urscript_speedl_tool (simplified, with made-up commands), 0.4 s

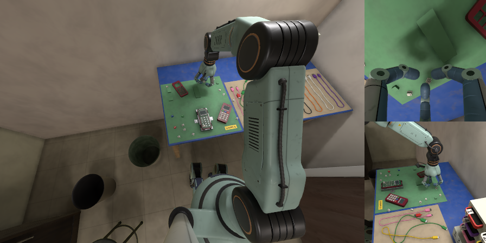R 137 591 525, 0 100 -1, -59 1 81, 24, tips 0 -20 132, 18 10 133, -18 10 133. Base. Camera 619, 0 91 41, 100 0 0

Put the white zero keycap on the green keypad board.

speedl(in_tool([-0.050, 0.051, 0.023, -0.01, -0.01, -0.24]), a=5)
rq_move(211)
set_thumb([0.000, 0.000, 0.000])
set_index([0.000, 0.000, 0.000])
set_middle([0.000, 0.000, 0.000])
set_base([0.000, 0.000, 0.000])
